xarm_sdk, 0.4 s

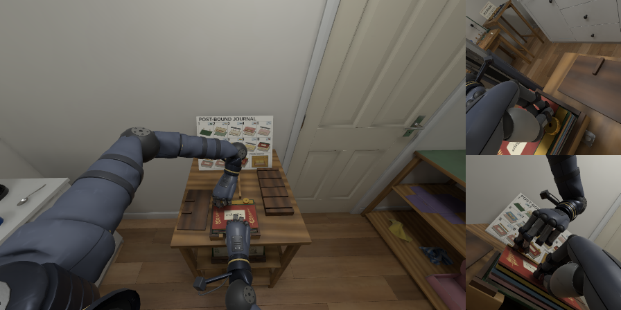R 397 120 78, 68 26 -69, 65 24 73, 0, tips 12 49 121, 21 50 125, 3 53 127, -13 47 121, -28 49 109. L 463 186 85, -1 -2 -100, 98 -18 -1, 0, tips 28 -57 116, 25 -61 127, 6 -45 120, -10 -43 56, -22 -41 51. Base. Camera 128 26 630, 74 25 -63, 32 -95 0
right.set_servo_cartesian([396.8, 120.3, 77.6, 133.5, -0.3, 110.4])
right.set_gripper_position(0)
right.move_thumb(11.9, 49.1, 121.4)
right.move_index(21.2, 49.6, 125.4)
right.move_middle(3.0, 52.6, 126.9)
right.move_ring(-12.8, 46.6, 121.1)
right.move_little(-27.8, 48.5, 109.4)
left.set_servo_cartesian([463.2, 185.9, 84.9, -179.6, 1.2, 79.4])
left.set_gripper_position(0)
left.move_thumb(27.9, -56.5, 116.0)
left.move_index(24.8, -60.9, 126.9)
left.move_middle(5.8, -45.1, 119.8)
left.move_ring(-10.1, -42.6, 55.9)
left.move_little(-21.7, -41.4, 50.7)
base.move(0.0, 0.0, 0.0)

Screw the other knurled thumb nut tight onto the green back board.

right.set_servo_cartesian([398.5, 120.5, 73.8, 134.0, -0.3, 110.3])
right.move_thumb(15.2, 48.3, 121.5)
right.move_index(21.0, 43.5, 123.7)
right.move_middle(3.9, 46.5, 123.9)
right.move_ring(-12.7, 46.1, 120.8)
left.set_servo_cartesian([472.0, 189.7, 87.0, -180.0, 0.2, 55.3])
left.set_gripper_position(1)
left.move_thumb(20.9, -73.0, 105.5)
left.move_index(18.4, -30.7, 114.7)
left.move_middle(4.5, -37.5, 115.1)
left.move_ring(-10.2, -42.6, 55.8)
left.move_little(-21.2, -40.9, 51.6)
base.move(0.1, 0.0, 0.0)
